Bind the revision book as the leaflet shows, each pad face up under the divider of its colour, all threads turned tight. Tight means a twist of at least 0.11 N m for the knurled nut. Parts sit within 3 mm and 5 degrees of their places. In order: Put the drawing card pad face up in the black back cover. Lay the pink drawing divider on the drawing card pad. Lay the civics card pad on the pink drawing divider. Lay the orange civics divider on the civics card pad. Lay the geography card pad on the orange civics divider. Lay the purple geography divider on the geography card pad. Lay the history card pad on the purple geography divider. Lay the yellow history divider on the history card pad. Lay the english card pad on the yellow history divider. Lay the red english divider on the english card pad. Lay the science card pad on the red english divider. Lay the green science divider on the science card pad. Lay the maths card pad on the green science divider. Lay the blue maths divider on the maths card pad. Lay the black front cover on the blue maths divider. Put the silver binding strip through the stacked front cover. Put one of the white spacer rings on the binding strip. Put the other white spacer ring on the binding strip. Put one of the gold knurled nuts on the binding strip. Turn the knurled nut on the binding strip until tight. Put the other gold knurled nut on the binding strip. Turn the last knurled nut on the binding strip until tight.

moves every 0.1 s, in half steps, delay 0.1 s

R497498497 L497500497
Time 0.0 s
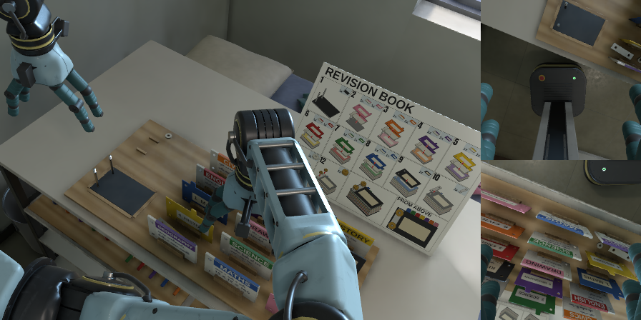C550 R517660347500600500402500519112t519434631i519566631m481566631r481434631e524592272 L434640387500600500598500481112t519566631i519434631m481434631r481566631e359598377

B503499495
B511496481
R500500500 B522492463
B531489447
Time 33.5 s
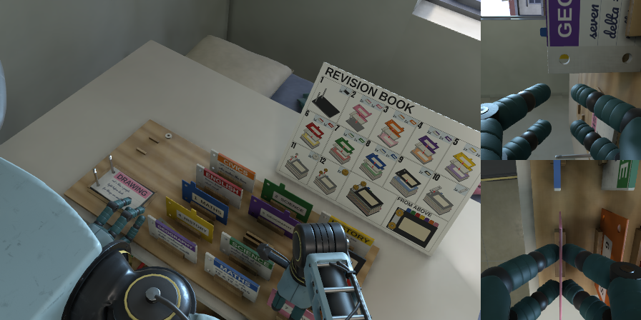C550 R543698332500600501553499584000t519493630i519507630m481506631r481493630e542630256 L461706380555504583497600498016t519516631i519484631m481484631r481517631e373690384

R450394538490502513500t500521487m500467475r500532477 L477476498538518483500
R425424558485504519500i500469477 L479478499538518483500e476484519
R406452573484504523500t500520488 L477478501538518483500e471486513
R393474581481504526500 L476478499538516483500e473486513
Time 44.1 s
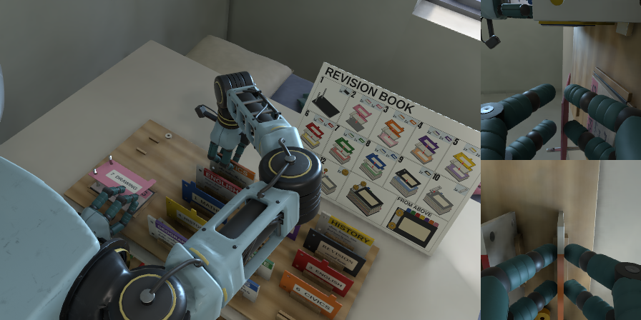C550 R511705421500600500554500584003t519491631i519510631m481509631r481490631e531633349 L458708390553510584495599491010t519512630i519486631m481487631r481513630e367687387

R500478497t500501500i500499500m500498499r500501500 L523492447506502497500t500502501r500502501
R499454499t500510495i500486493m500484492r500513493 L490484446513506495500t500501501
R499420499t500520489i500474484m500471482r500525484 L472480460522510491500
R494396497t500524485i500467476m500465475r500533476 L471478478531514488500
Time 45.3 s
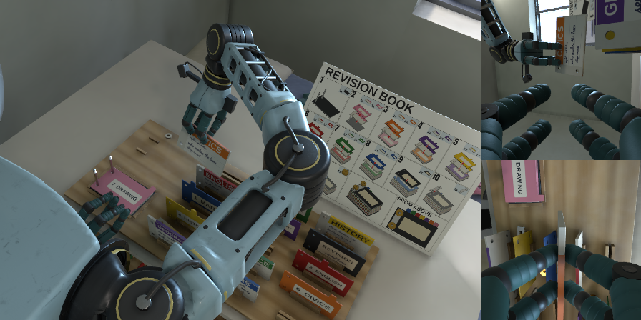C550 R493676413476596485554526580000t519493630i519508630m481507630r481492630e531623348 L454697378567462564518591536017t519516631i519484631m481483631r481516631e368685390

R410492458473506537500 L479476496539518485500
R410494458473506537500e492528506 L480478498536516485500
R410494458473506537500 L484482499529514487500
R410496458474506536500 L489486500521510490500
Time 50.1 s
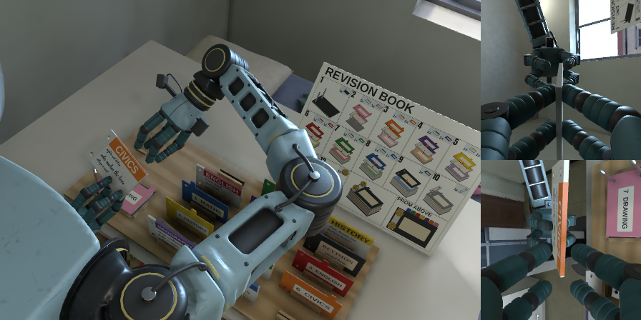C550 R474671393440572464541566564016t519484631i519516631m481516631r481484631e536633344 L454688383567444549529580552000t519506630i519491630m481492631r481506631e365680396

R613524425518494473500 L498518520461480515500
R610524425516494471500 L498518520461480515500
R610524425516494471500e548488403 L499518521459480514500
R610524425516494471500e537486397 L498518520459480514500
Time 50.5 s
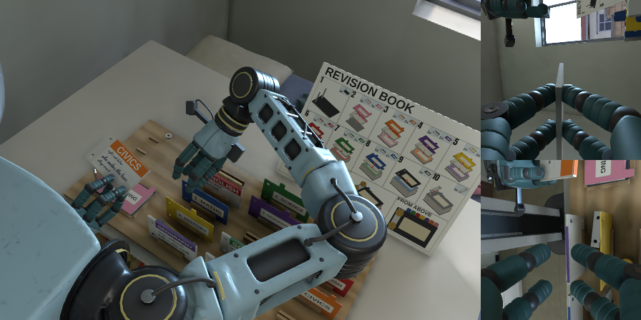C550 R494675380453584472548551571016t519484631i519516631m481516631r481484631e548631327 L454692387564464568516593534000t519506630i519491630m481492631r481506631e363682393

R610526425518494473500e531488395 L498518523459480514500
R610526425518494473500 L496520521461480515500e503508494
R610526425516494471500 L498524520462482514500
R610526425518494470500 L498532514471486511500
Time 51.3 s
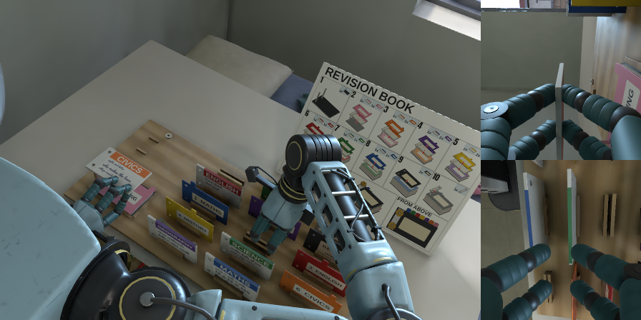C550 R533685355484598491555517582016t519484631i519516631m481516631r481484631e554630288 L453702393553500585500600500000t519506629i519491631m481492631r481506631e363685389

R597542432516494474500
R571548449511496480500
R544548468507498487500 Lt500480489m500534475
R518534487
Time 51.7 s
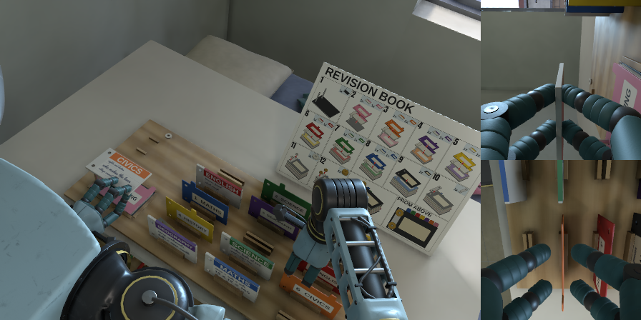C550 R549692345498600499554502584016t519484631i519516631m481516631r481484631e550631270 L453702393553500585500600500000t519506629i519491631m481492631r481506631e363685389

R506518494501500496500
hold
hold
hold
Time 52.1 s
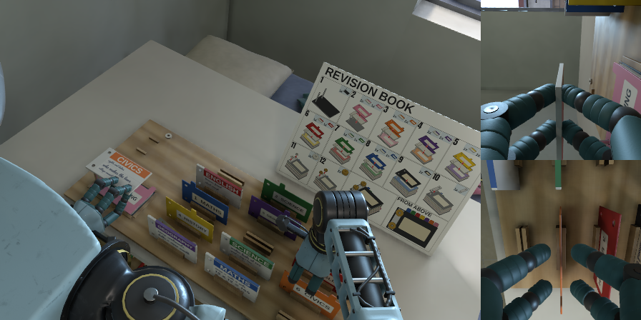C550 R551696344500600500554500584016t519484631i519516631m481516631r481484631e549631268 L453702393553500585500600500000t519506630i519491630m481492630r481506631e363685389

hold
hold
R496498502 L497500500
hold
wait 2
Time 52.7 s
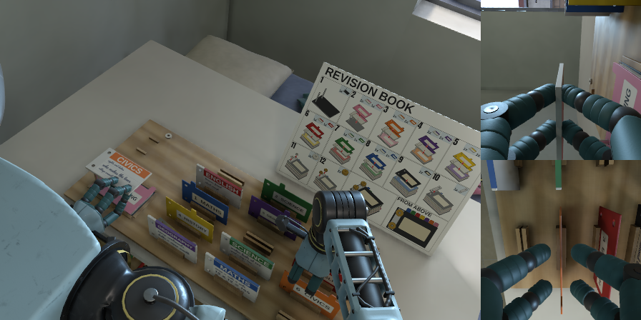C550 R551696344500600500554500584016t519484631i519516631m481516631r481484631e549631268 L453702393553500585500600500000t519506630i519491630m481492630r481506631e363685389

R497510500 L497510500497500500500
R497522500 L497520500494498503500
R497538500 L497528500493498504500
R497544500 L497528500490498504500
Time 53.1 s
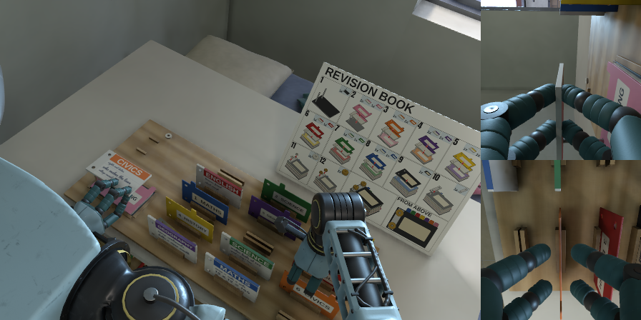C550 R551698344500600500554500584016t519484631i519516631m481516631r481484631e549631269 L453705393553502585499600498000t519506630i519491630m481492630r481506631e363685389

R497540500 L497528500489500506500
R496530499 L497526500489500506500
R496518499 L497518500
hold
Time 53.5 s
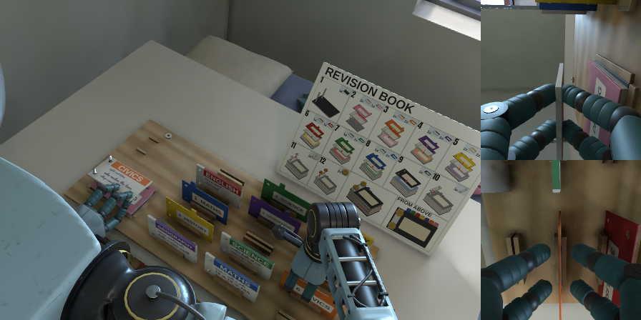C550 R550705344500600500554500584016t519484631i519516631m481516631r481484631e550632270 L453710393552509585496600492000t519506630i519491630m481492631r481506631e363685388

hold
hold
Rt500505500i500496500m500496500r500505500 L499494499t500485492i500526484m500527482r500473482
L499490499t500495498i500510496m500510496r500490496
Rt500505500m500496500r500505500 L501488496t500501500i500499500m500499500r500501500
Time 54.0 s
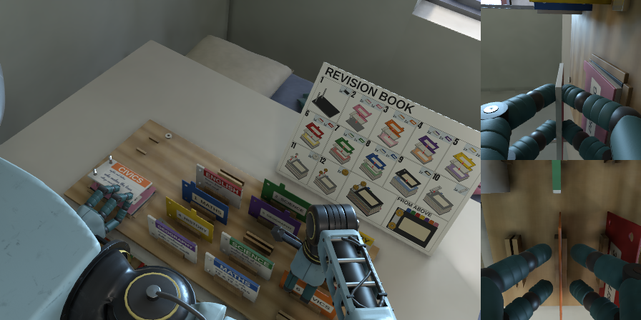C550 R550706344500600500554500584013t519486631i519515631m481515631r481486631e550632270 L453710393552510585495600491000t519506630i519491631m481491631r481506631e363685388

Rt500505500i500496500m500496500r500505500 L507488493t500503500i500497500m500497500r500503500
Rt500505500i500496500m500496500r500505500 L522492482t500505500i500495500m500495500r500505500e528510496
Rt500505500i500496500m500496500r500505500 L540494469t500508500i500493499m500493499r500509499e546520489
Rt500504500i500496500m500496500r500505500 L553496459t500507501i500494500m500495500r500509499
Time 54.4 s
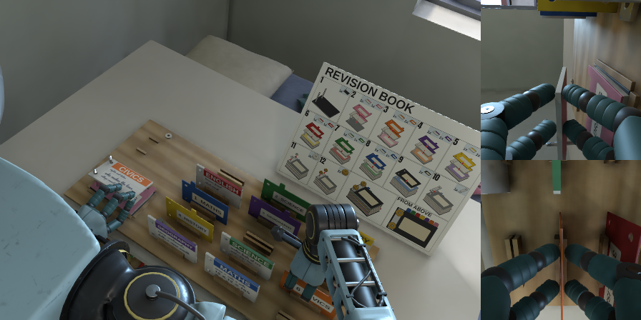C550 R550705344500600500554500584002t519492631i519511631m481510631r481492631e550632270 L455708392552510585495600491007t519510630i519487631m481488631r481511631e364686387

R499494499t500501500i500496500m500495500 L551496452i500498500r500505500
R499474499t500505497i500494497m500493497r500507496 L523492447504504498500r500501500
R497446500t500514492i500481489m500480489r500520488 L490484446513508495500
R497410500t500522486i500470479m500469478r500532477 L471480461522512491500
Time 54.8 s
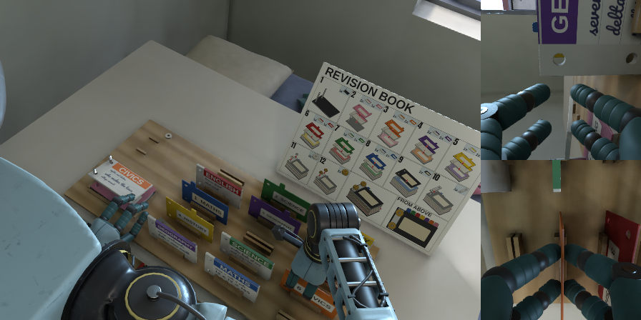C550 R551703344500600500554500584000t519494631i519508631m481508631r481494631e550632270 L463707383553508585496600493016t519516631i519483631m481484631r481517631e373691383

R492386503499500501500t500523485i500467477m500467476r500534475 L468478478531514488500
R471382516494500506500t500522486r500533475 L474476492535516484500e485484527
R444394530490502513500i500468478 L476478496538518483500e488480530
R416424547486502520500 L477476498538518483500
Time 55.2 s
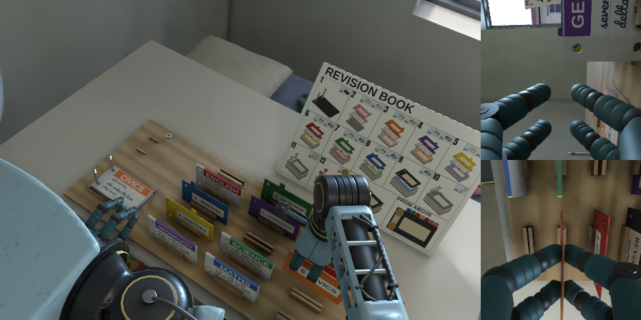C550 R548685346498600499554502584000t519496630i519507630m481507630r481495630e549630269 L458703379560490580503599511016t519516631i519484631m481484631r481516631e370690384

R397450559484504523500e528486598 L477478498538518483500e492486517
R384474564481504526500 L477476498538518483500e489482526
R380486565481506526500 L477476498539518485500e491480527
R379492567481506529500 L477476498538516483500
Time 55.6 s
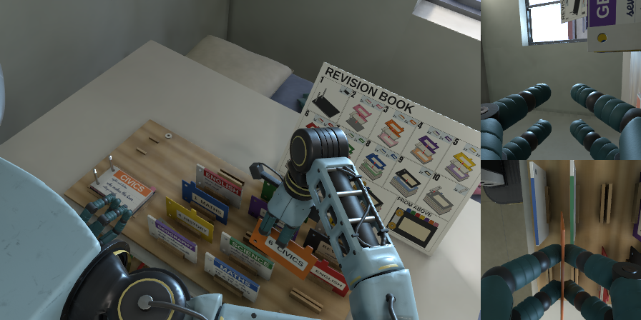C550 R531677356485598490554517582000t519496630i519507630m481507630r481495630e554628284 L455698379566467568515594532016t519516631i519484631m481484631r481516631e368686389

R377494568481506529500 L477476498538516483500e485482519
R377494568481504529500 L477476498538516483500e479484513
R376494567482504527500 L479476499536516485500e481484515
R376494567482506527500 L482480499531514488500
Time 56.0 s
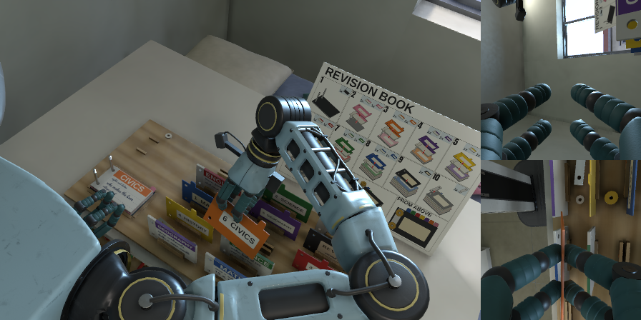C550 R510675367469593479553535577000t519496630i519507630m481507630r481495630e554628305 L451694378568447551527582550016t519516631i519484631m481484631r481516631e366683392

R377494565484506529500 L487486499522510491500
R379496567484506529500 L493492499514506494500
R379496567484506529500e452516600
R377496565481508529500
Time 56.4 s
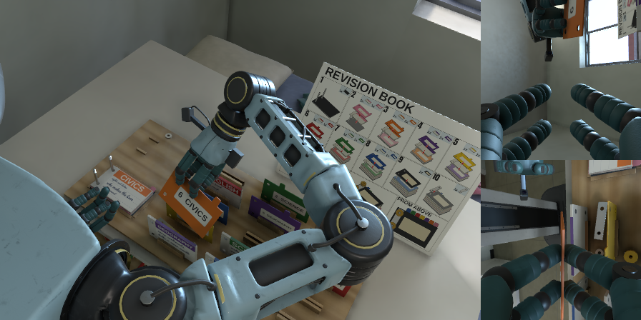C550 R489674379454584470548552571000t519496630i519507630m481507630r481495630e549630324 L449691378567438540534574558016t519516631i519484631m481484631r481516631e364681395

R377496565482508527500
R379496564482506527500t500521487i500468477m500468476
R383496562485506527500
R401498552486506523500
